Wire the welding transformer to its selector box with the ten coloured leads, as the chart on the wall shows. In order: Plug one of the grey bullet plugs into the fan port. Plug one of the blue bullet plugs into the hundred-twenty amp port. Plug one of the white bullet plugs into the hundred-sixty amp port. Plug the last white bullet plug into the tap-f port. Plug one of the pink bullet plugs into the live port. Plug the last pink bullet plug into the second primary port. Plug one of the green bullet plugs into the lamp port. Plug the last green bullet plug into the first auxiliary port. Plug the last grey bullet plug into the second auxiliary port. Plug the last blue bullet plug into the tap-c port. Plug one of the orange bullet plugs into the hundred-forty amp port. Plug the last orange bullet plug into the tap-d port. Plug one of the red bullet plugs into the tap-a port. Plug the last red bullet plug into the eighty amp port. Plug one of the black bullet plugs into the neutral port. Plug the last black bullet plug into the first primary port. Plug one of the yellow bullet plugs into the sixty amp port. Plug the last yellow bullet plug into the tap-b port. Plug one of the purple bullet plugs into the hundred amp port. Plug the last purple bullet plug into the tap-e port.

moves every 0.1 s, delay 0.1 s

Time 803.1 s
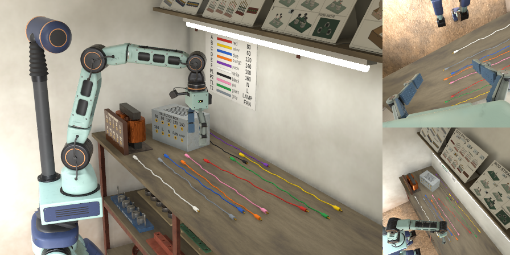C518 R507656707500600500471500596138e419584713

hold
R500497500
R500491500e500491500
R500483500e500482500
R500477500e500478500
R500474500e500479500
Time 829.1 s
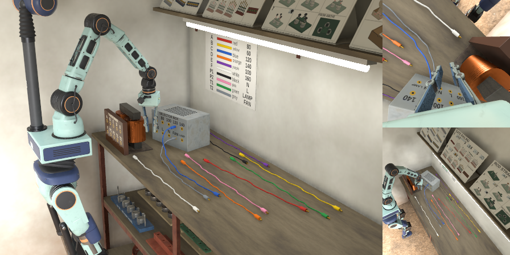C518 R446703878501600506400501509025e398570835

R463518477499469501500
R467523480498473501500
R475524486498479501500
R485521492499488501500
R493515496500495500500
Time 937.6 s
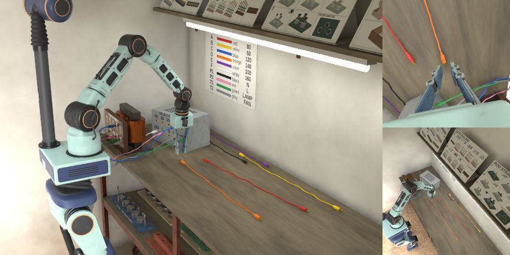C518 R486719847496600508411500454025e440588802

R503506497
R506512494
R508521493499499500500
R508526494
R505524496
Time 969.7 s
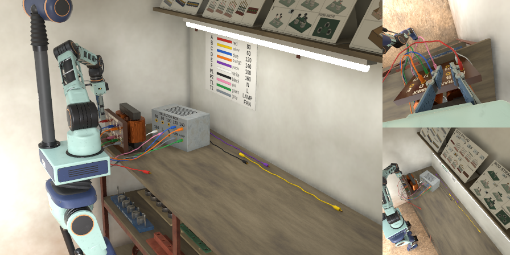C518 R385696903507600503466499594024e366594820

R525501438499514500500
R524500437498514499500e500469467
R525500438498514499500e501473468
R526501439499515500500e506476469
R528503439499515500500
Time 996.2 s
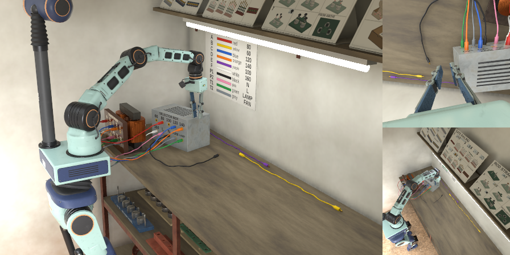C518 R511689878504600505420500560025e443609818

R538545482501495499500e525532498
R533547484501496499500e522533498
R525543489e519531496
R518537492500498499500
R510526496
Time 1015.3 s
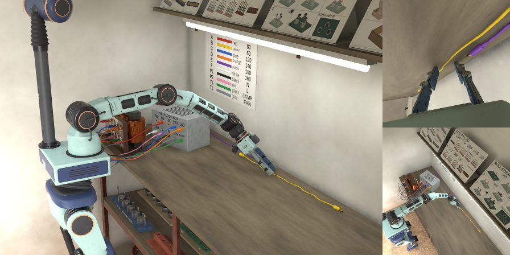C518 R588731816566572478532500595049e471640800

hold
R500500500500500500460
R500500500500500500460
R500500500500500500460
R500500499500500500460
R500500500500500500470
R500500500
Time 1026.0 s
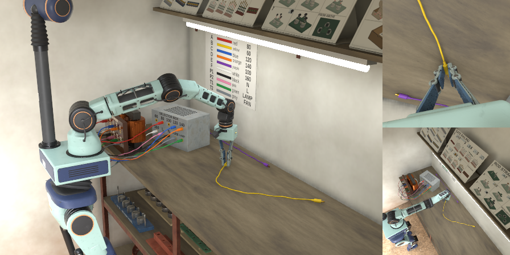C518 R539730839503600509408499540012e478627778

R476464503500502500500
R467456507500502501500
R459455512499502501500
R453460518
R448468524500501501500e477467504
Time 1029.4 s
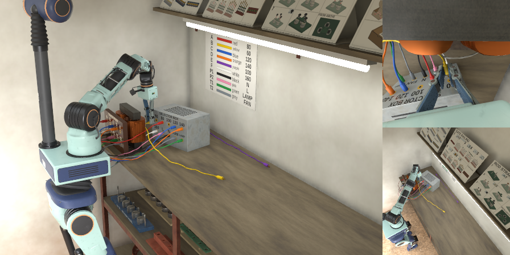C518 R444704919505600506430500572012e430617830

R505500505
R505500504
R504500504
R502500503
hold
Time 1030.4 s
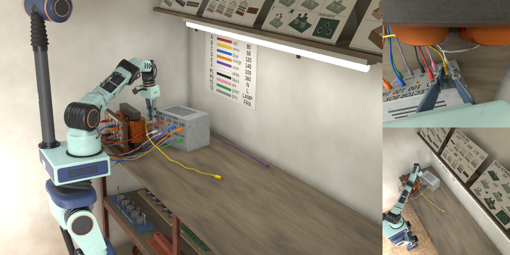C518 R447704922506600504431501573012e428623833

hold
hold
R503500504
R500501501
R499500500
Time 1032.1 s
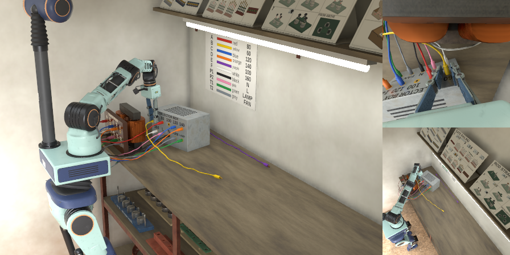C518 R447704923506600505431500573024e429623833

R505479474500506500500
R518487461500511500500
R530497452500515500500
R536502448500516500500e522468463
R537503447500517501500
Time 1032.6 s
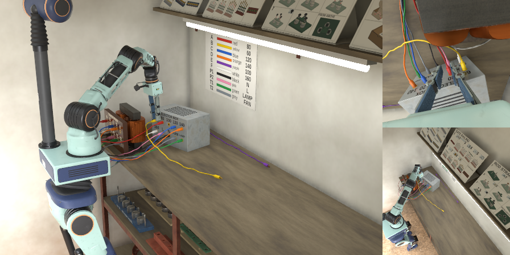C518 R454697907508600505443500582024e435603820

R537503446500517501500
R536502448499517500500
R536502448499517500500
R535502448499516500500
R537502447499516500500
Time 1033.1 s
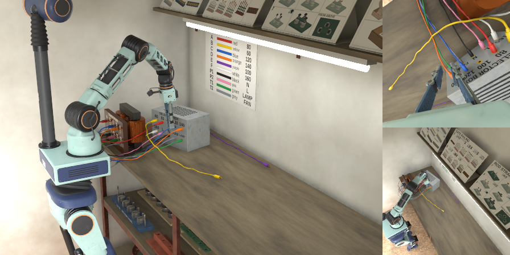C518 R476698876509600503474500597024e443588798

R536502449500517500500e509491473
R535503449500517500500
R536503447500517500500
R536502448499516500500
R536502448499516500500
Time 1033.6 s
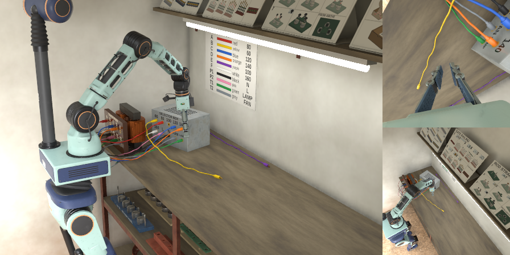C518 R496699848509600500506499600024e448584785

R536502449500517500500
R536502448500517500500
R535504449500517500500e513503480
R536507448499518500500e515506481
R535513450499520500500e516511486
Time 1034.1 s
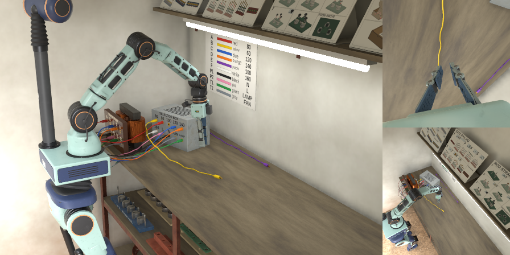C518 R515701823508600498534499594024e452584776

R532521454499521499500e517515490
R524529467500517499500
R515533480500512499500
R507527491500507499500
R502517497
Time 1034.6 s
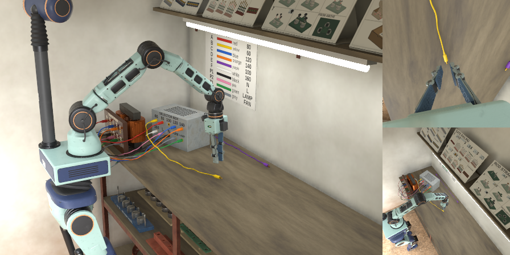C518 R530715801507600495563500577024e463594771

R500507499
R500504500
hold
hold
hold
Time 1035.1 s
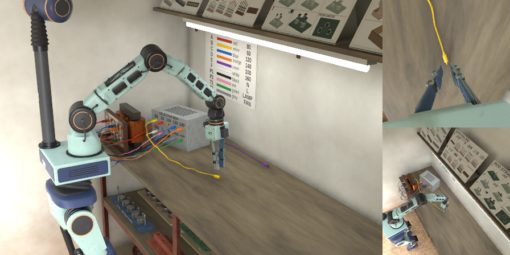C518 R530718801507600495564499577024e464595772

hold
hold
R497505503
R494512506499499500500
R493521508499498501500
R494526507
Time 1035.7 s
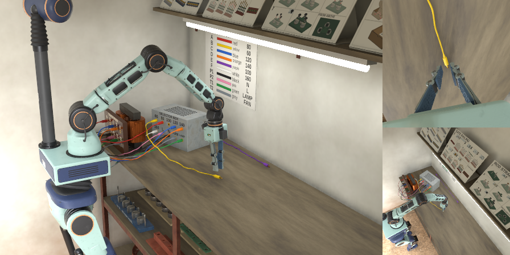C518 R529722803507600494563500578024e464596773

R497524503
R499516501
R500508500
hold
hold
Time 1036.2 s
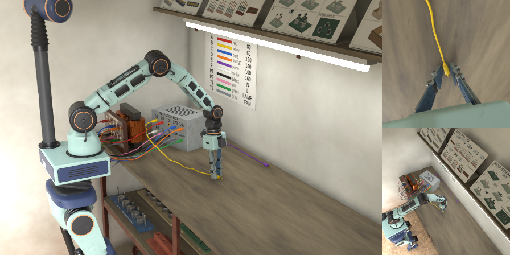C518 R527731804506600494563500578024e467601776

R500500500500500500475
hold
hold
R500500500
hold
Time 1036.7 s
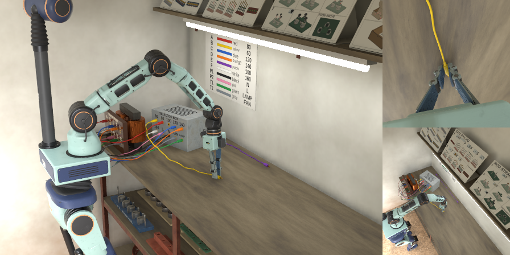C518 R527731804507600494563500578013e467601776

hold
hold
hold
R498494500500499500500
R495487501
R490475502500498500500
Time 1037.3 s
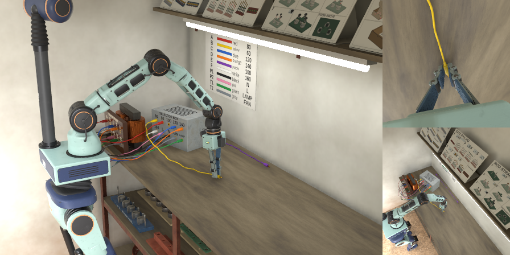C518 R527729804507600494562500578012e466600776

R484465503500497500500
R477455505500496500500
R470450508500494501500e469464490
R463452512500492501500e465465490
R457459515499491502500e464469493
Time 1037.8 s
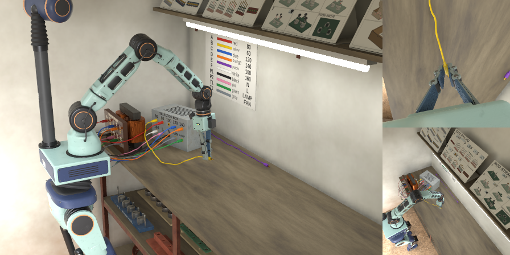C518 R515707807508600495555499583012e454584773

R451467519499489502500
R447474521500487501500
R445479522500487502500
R445480522500487502500
R445482523500487502500
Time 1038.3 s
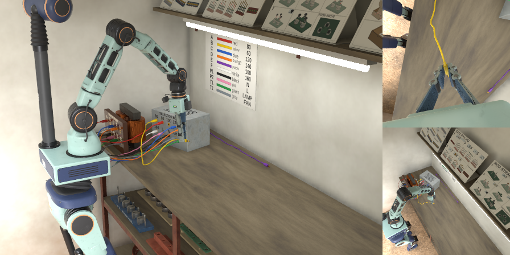C518 R484690818508600497533500594012e429568770

R443485523500486502500
R443489524500486502500
R443493524501487501500
R442497525501488502500
R442501525500487502500
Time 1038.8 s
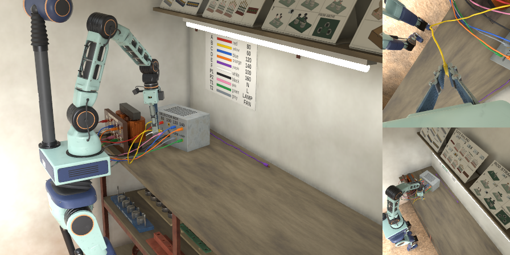C518 R452685831507600499509500600012e413562769

R442506525500487502500
R443509525500488501500
R443511526500488501500
R447511529500489501500
R450511535501489501500
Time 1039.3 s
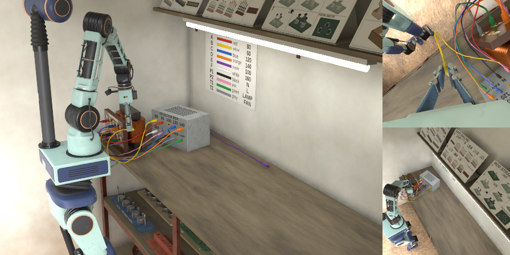C518 R421689844506600500485501599012e411564776

R454509541501490501500e511513533
R460507547501491501500
R465506551501491500500
R469505554501492500500
R471504556501493499500
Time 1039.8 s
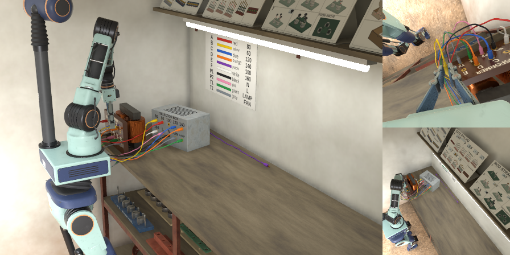C518 R401693866506600501470501595012e415571794

R472504558501493499500
R473504556502493499500e493532541
R473504556502493499500
R475506554502493500500
R483515543502494500500
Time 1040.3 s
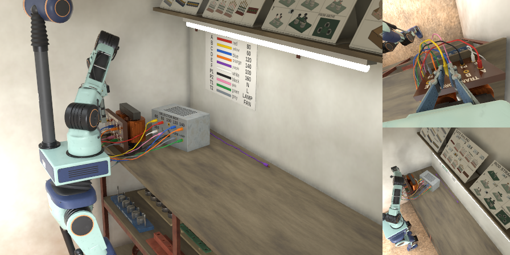C518 R384696899507600502457501590012e409592822

R493523530502496500500
R500521515501498500500
R503513505501499500500
R503507501
R502504500
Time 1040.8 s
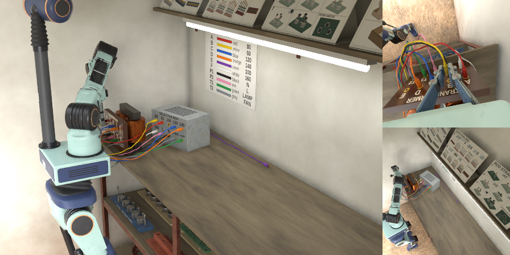C518 R382704908507600504453500588012e406601829

hold
hold
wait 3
R503498501
R505496502500499500500
R506497503
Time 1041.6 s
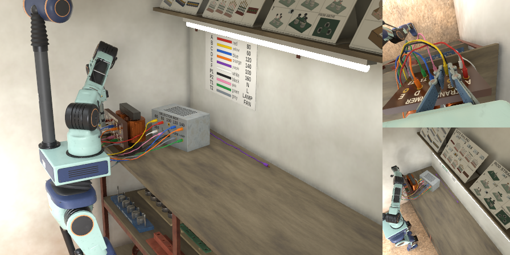C518 R383704908507600504453500588012e407601829

R505499503
R505500503
R505500503
R504500502
hold
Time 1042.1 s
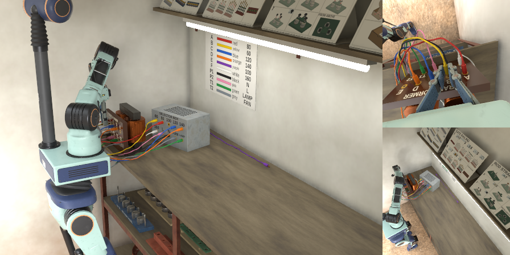C518 R385704909507600504452500588012e408602829

hold
R506500503
R510500505
R514500507
R515500507501500499500
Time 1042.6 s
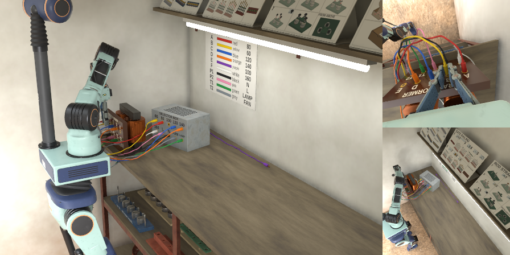C518 R387704910506600503452501588012e409603830

R514500507
R512501506
R506500503
R501500500
R501500500
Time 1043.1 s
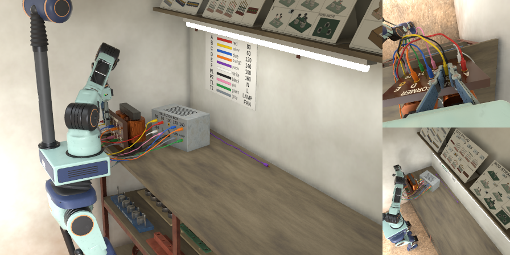C518 R388704911507600504452500588012e409603830

R501500500
hold
hold
R501500500500500499512
hold
hold
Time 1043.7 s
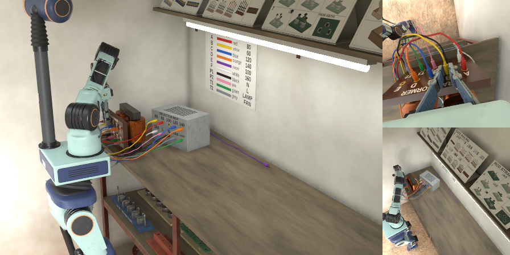C518 R388704911508600504452500588021e408603830

hold
hold
hold
R497494498
R495488495500500500503
R495482485501499499500e504481487
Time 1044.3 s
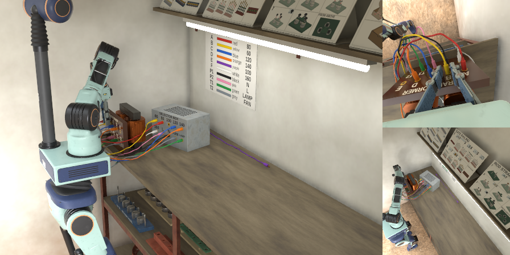C518 R387701910508600504452500588025e408601829

R499480472501498498509
R510486457502497497500
R520495445502496496506
R525499439502495495500
R525500438502495495506
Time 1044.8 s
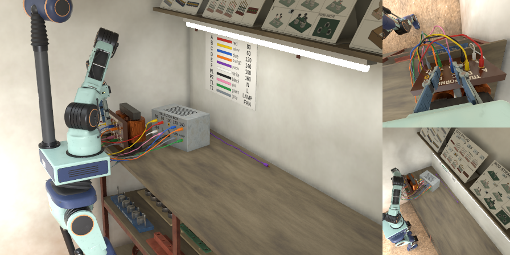C518 R393695886514598510446499584039e411580809

R525501440502495495500
R529501441502495495505
R536502447502494495500e496478456
R544504457503494495500e498484463
R554506470503494495500
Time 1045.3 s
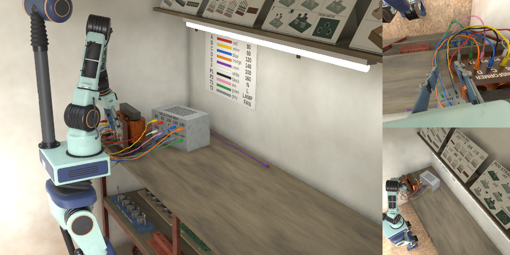C518 R412696857522596519437499578050e408565784

R560507483503494495500
R564508494503494495500
R565508501503494495503
R564508504503495495503
R564508504504495495500
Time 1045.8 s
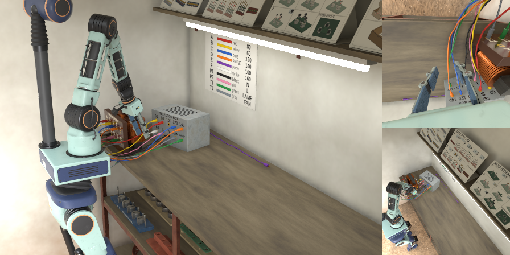C518 R446701854527592528429500570053e416566782

R565508505504494495500
R565507505504494495500e527513507
R566507505505495495500e528514507
R566507505505495495500e529516507
R565507505505494496500e533519503
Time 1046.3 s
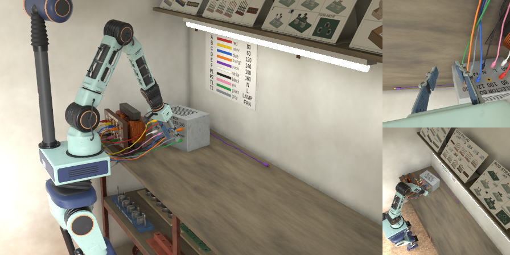C518 R481706856530587539422500562053e432574785

R566507506504494496500e546524489
R567507506504494496500e558531473
R568508506505495496500e564540459
R566508506506494496500e563551451
R566508506506494496500
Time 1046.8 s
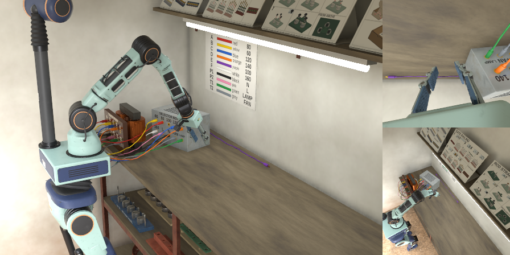C518 R516710860531581549415501553053e464594768

R565507507506495497500
R564508508506495497500
R562510508506495497500
R558511509506495497500
R550512511505496498500
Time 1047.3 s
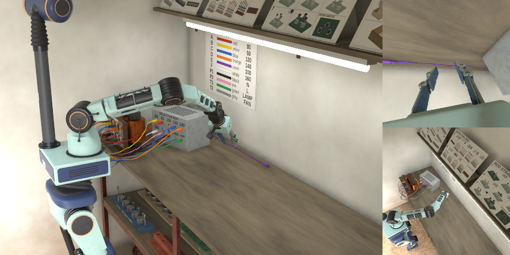C518 R547714863530575559411500545053e481624754

R540514512504497498500
R524513512
R512510509
R504505506
R502502504501500500500
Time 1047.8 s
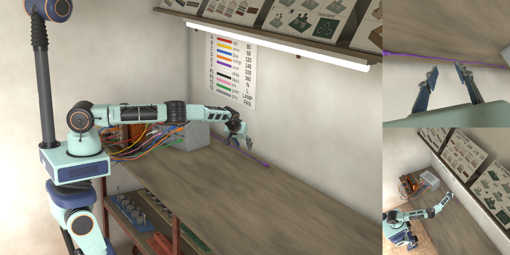C518 R562720867529572563409500541053e484648761

R501501502
R500501501500500500500
hold
hold
hold
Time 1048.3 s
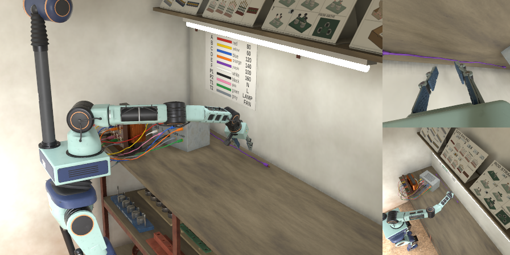C518 R563721868529572563409500541053e484649762

R503502504
R506505508
R510511514
R512515516
R508516512
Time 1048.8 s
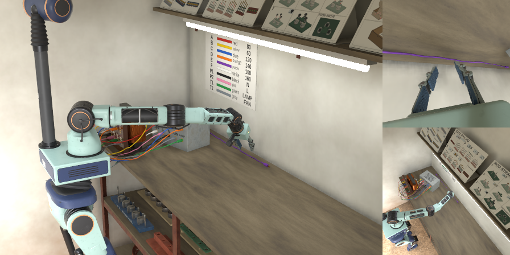C518 R566724872528572563409500541053e483653768

R504513506
R502506501
R501502500
hold
hold
hold
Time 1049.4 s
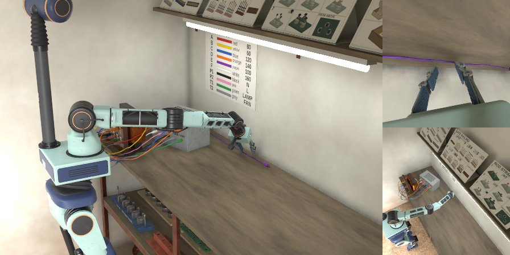C518 R568729875529572563409500541053e481659776

R500502500
R500505500
R499506500
R500505500
R500500500
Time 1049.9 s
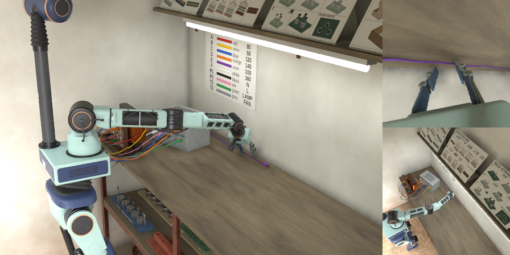C518 R568730875529572563409500541053e481660777

hold
hold
hold
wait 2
R500500500500500500460
R500500500500500500460
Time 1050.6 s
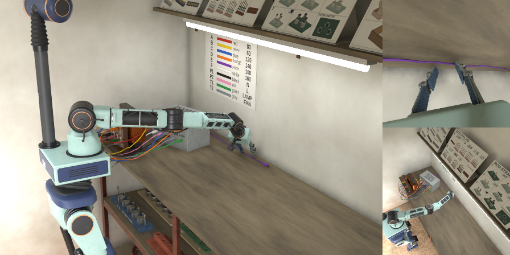C518 R567730875529572563409500541051e481660776

R500500500500500500460
R500500500500500500460
R500500500500500500471
hold
hold
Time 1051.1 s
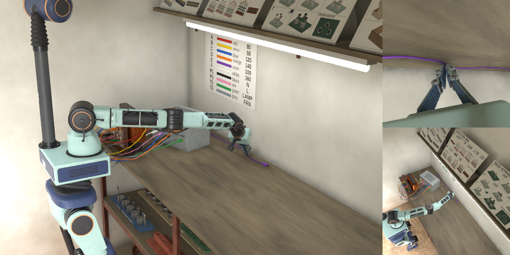C518 R567730875529572563409500541004e481660776

hold
hold
hold
hold
hold
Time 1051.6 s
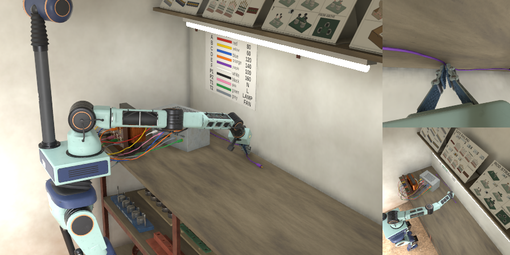C518 R567730875529572563409500541004e481660776

R499496497
R498492492
R495490481499498501500
R490491472498495501500
R487494463497491502500
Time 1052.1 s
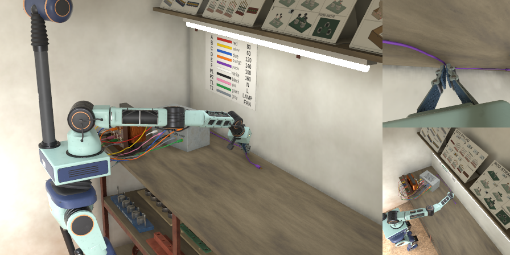C518 R566727869527573563408500540004e483656770

R485498457496489502500
R484500455496488502500
R484500455495488502500
R484500455495488502500e498498468
R484501455495488502500e497499470
